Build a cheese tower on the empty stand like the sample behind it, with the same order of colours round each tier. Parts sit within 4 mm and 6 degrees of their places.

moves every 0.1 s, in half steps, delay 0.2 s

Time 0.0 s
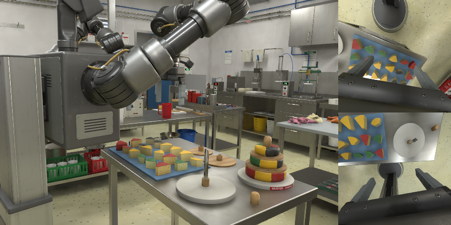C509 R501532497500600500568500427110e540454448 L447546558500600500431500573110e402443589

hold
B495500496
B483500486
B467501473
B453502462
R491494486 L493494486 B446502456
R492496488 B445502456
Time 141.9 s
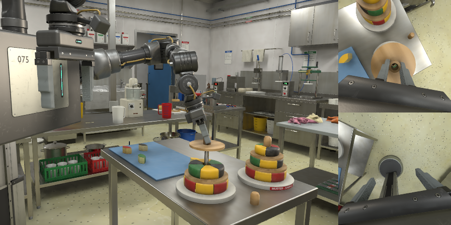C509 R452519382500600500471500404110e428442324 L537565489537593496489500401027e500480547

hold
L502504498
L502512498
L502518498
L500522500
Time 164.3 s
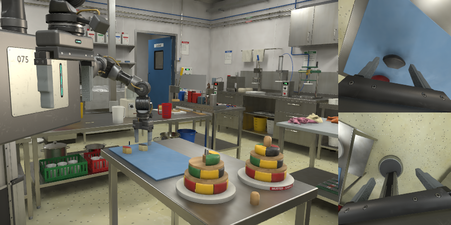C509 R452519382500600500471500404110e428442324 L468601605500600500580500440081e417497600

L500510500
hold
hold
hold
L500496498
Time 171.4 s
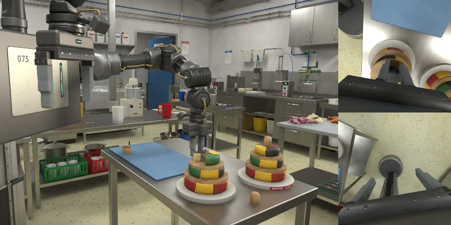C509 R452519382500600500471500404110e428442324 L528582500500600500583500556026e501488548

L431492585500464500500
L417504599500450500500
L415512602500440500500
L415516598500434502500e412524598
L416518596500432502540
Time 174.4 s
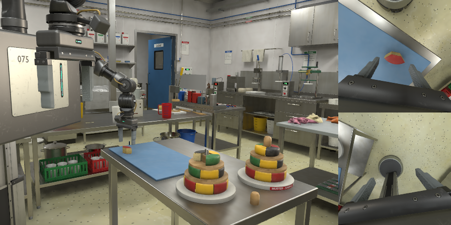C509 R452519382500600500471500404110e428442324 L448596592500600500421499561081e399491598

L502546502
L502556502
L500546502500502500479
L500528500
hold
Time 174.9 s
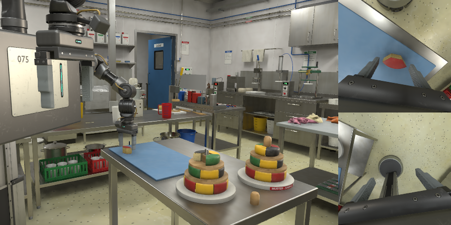C509 R452519382500600500471500404110e428442324 L448604593499600500421499561081e402494599

hold
hold
hold
L500498498
L503486495498502500500e492502498
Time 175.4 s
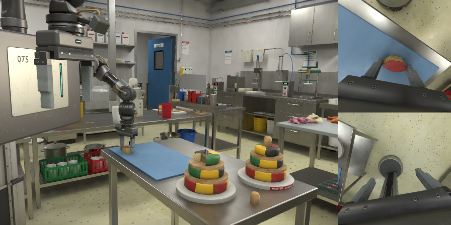C509 R452519382500600500471500404110e428442324 L448606593499600500421499562063e404495599

L510470484500508500500
L528460455500526500500
L549460427500548500500
L563468407500566500500
L568474402500578500500
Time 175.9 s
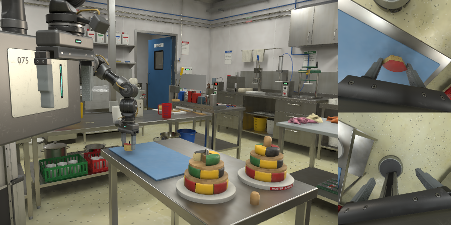C509 R452518382500600500471500404110e428443324 L452601587500600500428500570063e404494599

L566480404500584500500
L562484409500588500500
L558486412500590500500
L555488416500590500500
L555488416500592500500
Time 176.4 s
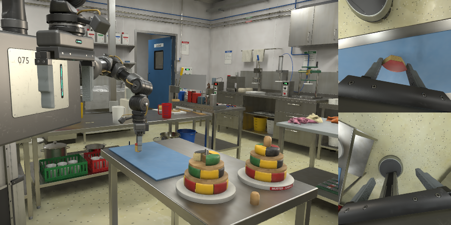C509 R452519382500600500471500404110e428443324 L468595565500600501488499599063e425497600

L555486418500592502500
L552484419500592502500
L552482419500592500500e598520462
L550482421498592500500e596514455
L550480419498594500500e595506449
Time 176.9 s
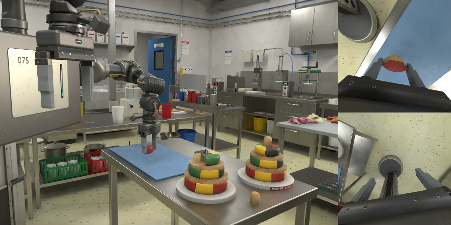C509 R452519382500600500471500404110e428443324 L481592545500600500562500579063e450504594

L548478418500594500500e599494439
L551474417500594500500e598474435
Re500500500 L551472417500590500500e594454426
L551472415500590500500e586442422
L550468410500588500500e582430413
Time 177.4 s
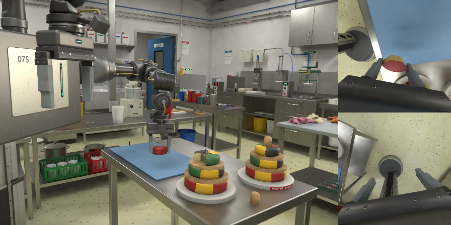C509 R452519382500600500471500404110e428442324 L494587525500600500599500511063e474503581

L552466409500588500500e576426404
L555462405498584500500e564432401
L560464400498580500500
L563464399498572500500
L565462399498560498500
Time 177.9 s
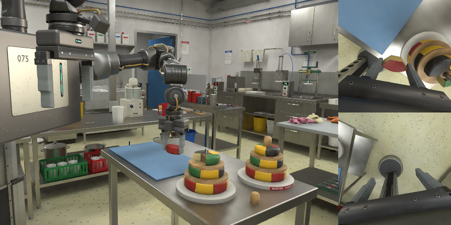C509 R452519382500600500471500404110e428442324 L507579503500600500581500442063e494487560

L560470411500538498500
L554478428500516500500
L542490458
L530498482
L517502497
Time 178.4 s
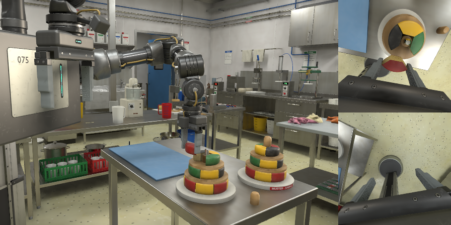C509 R452519382500600500471500404110e428443324 L522572482499600500556501417063e504481537

hold
hold
L500498500500500498500
hold
hold
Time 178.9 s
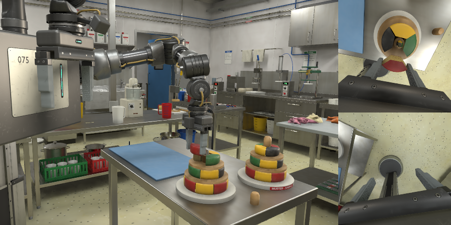C509 R452519382500600500471500404110e428443324 L525572481500600500556500417063e505481534

L502518502
L505534505
L505544505
L507540504e505518495
L503532503
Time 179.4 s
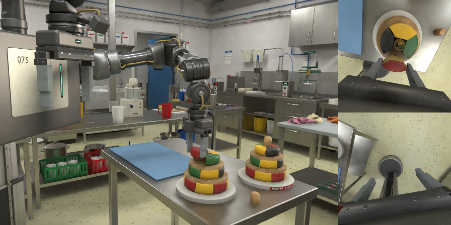C509 R452519382500600500471500404110e428443324 L526576482500600500556500417063e506483534

L502520502500500500516
L500508500
L500502500
hold
L497500497
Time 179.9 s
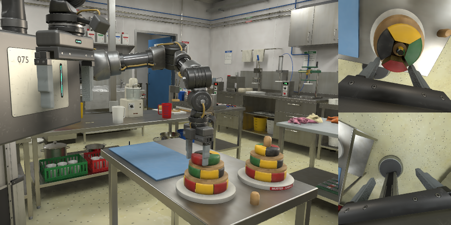C509 R452519382500600500471500404110e428443324 L527582482500600500556500417079e507487534

L477498485
L458498475
L464498478
hold
hold
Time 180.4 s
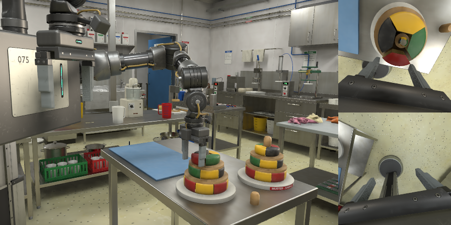C509 R452519382500600500471500404110e428443324 L522581479500600500556500417079e507487532

L500500502500500500460
L500500500500500500460
L498500500500502500460
L498500500500502500460
L500500500500500500464
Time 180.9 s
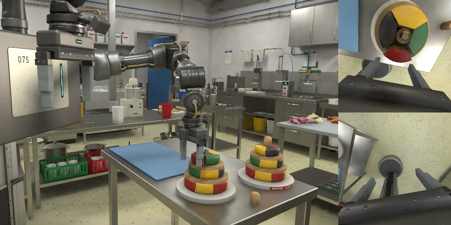C509 R452519382500600500471500404110e428443324 L521581479500600500556500417069e507487532

hold
hold
hold
hold
L507498506
L516500512
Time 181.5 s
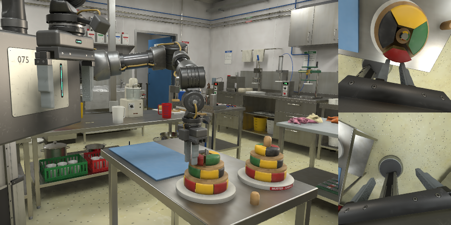C509 R452519382500600500471500404110e428443324 L521581479500600500556500417026e507487532

L519500514
L516500512
L509500506
hold
hold
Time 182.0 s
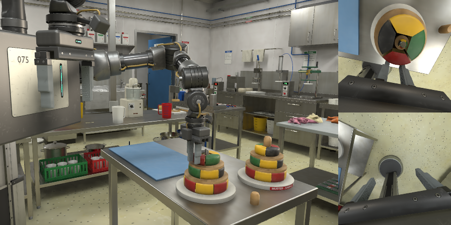C509 R452519382500600500471500404110e428443324 L524581481500600500556500417026e507487533

hold
hold
L497486493
L498476481
L513478450503500495500
L531494421509500488500
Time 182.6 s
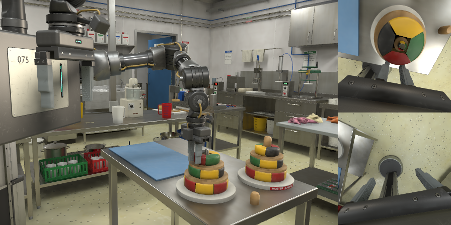C509 R452519382500600500471500404110e428443324 L524581481500600500556500417026e507487533

L555512397515500479500
L572526393518500473500e515508346
L592534407519500467500e505520346
L607536429520502465524e494530356
L621538469522502466500
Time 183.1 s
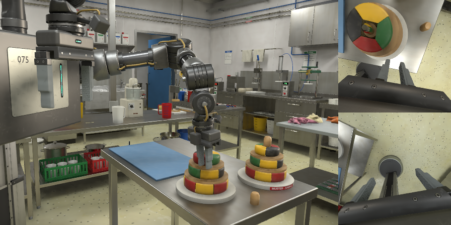C509 R452519382500600500471500404110e428442324 L534581462512599509556501417026e511486509

L630534503519502467500
L629530538517500471500
L617526556513500476500e502560492
L589530560507500485500e505564513
L562534552504500493500e504558517
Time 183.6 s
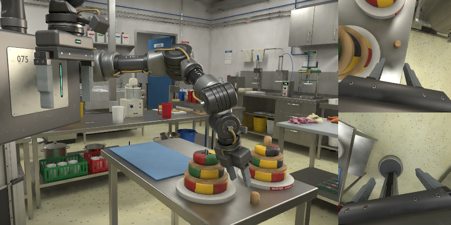C509 R452519382500600500471500404110e428442324 L562589456536590524555500417050e510496483

L534534532e501546513
L514528513e499532506
L502518502e499520504
hold
hold
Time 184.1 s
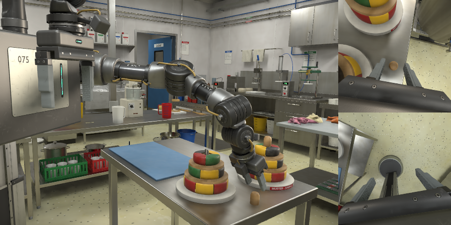C509 R452519382500600500471500404110e428442324 L576597466541587528555500417050e510508485

hold
hold
hold
L500520498
L498540498
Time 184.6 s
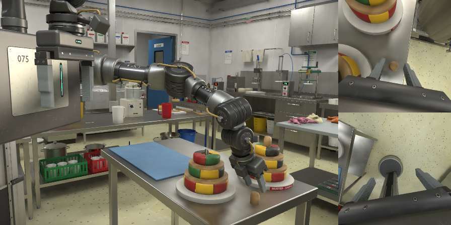C509 R452519382500600500471500404110e428442324 L576597466542587528555500417050e510509485

L498550498
L500540500500500500473
L498524500
hold
L500500500
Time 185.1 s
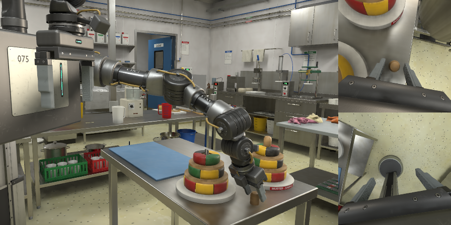C509 R452519382500600500471500404110e428442324 L576606465542587528555500417045e508515483

hold
hold
L500496500500500500493
L500482500500500500504
L495460503
L483426511
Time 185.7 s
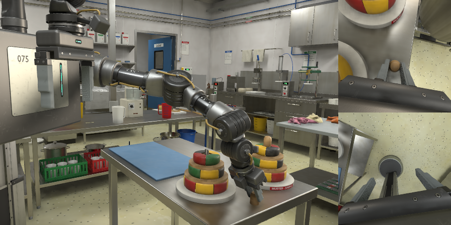C509 R452519382500600500471500404110e428442324 L576606465542587528555500417029e508516482

L469398522
L450386534
L436388541e507394579
L426394548e495378569
L419400552e485372560
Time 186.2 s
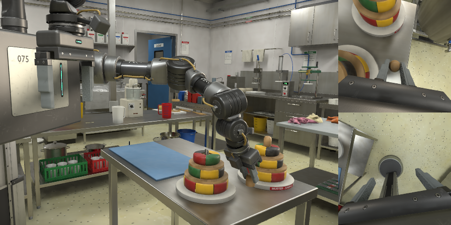C509 R452519382500600500471500404110e428442324 L570589469542586527555500417029e512501495

L414404555e477380559
L412412557e468386553
L416430558e467404550
L421452555e470428543
L438490542e480458524
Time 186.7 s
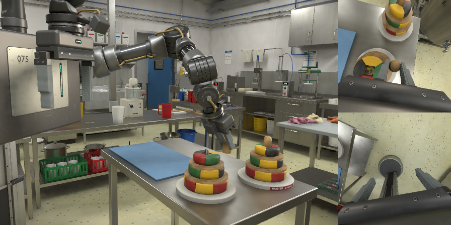C509 R452519382500600500471500404110e428442324 L551564480543586527555499416029e508473510

L455522529e494488509
L476536515
L491532504
L500518502
hold
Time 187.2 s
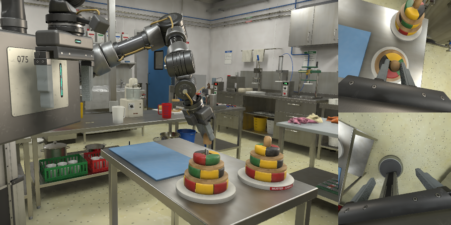C509 R452519382500600500471500404110e428442324 L537562489542587528555500417029e504464516

hold
hold
hold
L500506498
L500512500
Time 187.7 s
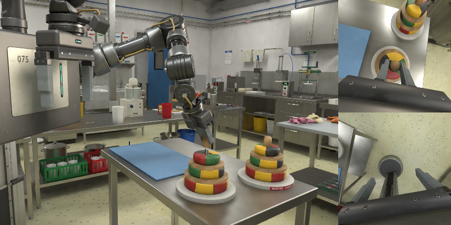C509 R452519382500600500471500404110e428442324 L537565490542587528555500417029e505466516

L500518500
L500520500
L500520500
L500518500
L500512500
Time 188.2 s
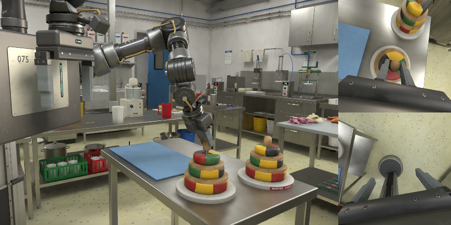C509 R452519382500600500471500404110e428442324 L537568489542587528555500417029e506468515

L500510500
hold
L498502500
hold
hold
